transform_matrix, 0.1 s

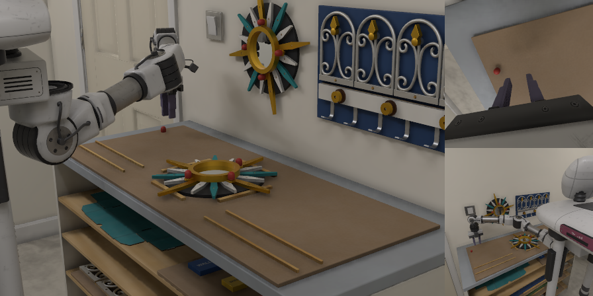R 692 489 83, -1 0 -100, 15 -99 0, 31. Base. Camera 9 -1400 569, 40 87 -29, 91 -42 -3
matrix: 0.988 0.154 -0.012 0.692 0.154 -0.988 -0.003 0.489 -0.012 0.001 -1.000 0.083; gripper: 0.031
base: 0.000 0.000 0.000

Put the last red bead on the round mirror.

matrix: 0.988 0.154 -0.005 0.689 0.154 -0.988 0.002 0.534 -0.005 -0.003 -1.000 0.067
base: 0.000 0.000 -0.001
